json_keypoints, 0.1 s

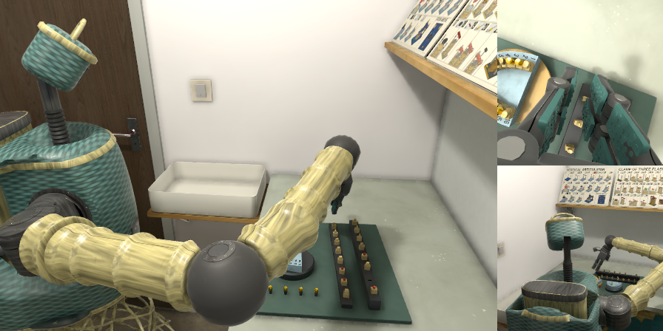R 765 33 110, 0 47 -88, 100 -3 -1, 19. Base. Camera 555 -885 646, -2 91 -40, 100 1 -4
{"arm": {"points": [764.6, -22.5, 216.4, 745.8, 33.9, 110.4, 784.3, 32.9, 110.0]}, "base": [0.0, 0.0, 0.000]}

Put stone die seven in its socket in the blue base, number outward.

{"arm": {"points": [784.9, -7.5, 184.7, 765.1, 48.8, 78.8, 803.7, 49.1, 78.7]}}
